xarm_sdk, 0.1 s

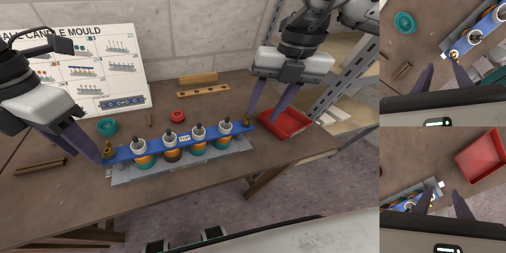R 385 -269 909, -1 0 -100, -48 -88 1, 53. L 343 184 909, 1 0 -100, -49 -87 -1, 54. Base. Camera 148 -15 1170, 66 -13 -74, -19 -98 0
right.set_servo_cartesian([385.3, -269.5, 908.6, 179.7, 0.4, -28.5])
right.set_gripper_position(354)
left.set_servo_cartesian([343.0, 183.8, 908.9, -179.7, -0.3, -29.2])
left.set_gripper_position(359)
base.move(0.0, 0.0, 0.0)

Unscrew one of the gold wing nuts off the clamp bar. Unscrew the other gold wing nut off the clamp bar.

right.set_servo_cartesian([386.8, -251.7, 908.5, 179.9, 0.0, -29.7])
right.set_gripper_position(358)
left.set_servo_cartesian([340.7, 165.7, 908.8, -179.9, 0.0, -30.4])
left.set_gripper_position(362)
